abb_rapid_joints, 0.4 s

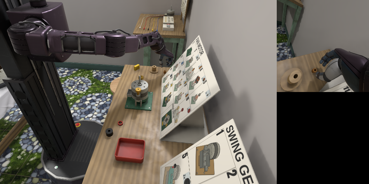R joints 85 -8 -102 54 67 -48 44, 589 183 58, -1 -1 -100, 86 51 -1, 26, tips 12 20 104, 20 59 105, 5 58 105, -8 34 56, -18 33 50. Torso joints 636. Base. Camera 542 -719 578, -9 77 -63, 99 12 0
MoveAbsJ [84.5,-8.4,-102.3,54.0,67.3,-48.4,44.1], vmax, fine, tool0;
g_MoveTo 25.7;
Set_thumb [12.4,20.2,104.4];
Set_index [19.6,58.5,105.0];
Set_middle [5.2,58.3,105.3];
Set_ring [-8.0,34.1,55.5];
Set_little [-17.6,33.1,49.8];
Set_torso [636.3];
Set_base [0.0,0.0,0.0];

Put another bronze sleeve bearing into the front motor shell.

MoveAbsJ [84.2,-8.2,-102.5,54.3,66.3,-47.9,44.9], vmax, fine, tool0;
g_MoveTo 25.9;
Set_thumb [12.2,19.7,104.6];
Set_middle [5.3,58.3,105.4];
Set_ring [-8.0,34.6,55.3];
Set_little [-17.9,33.2,49.2];
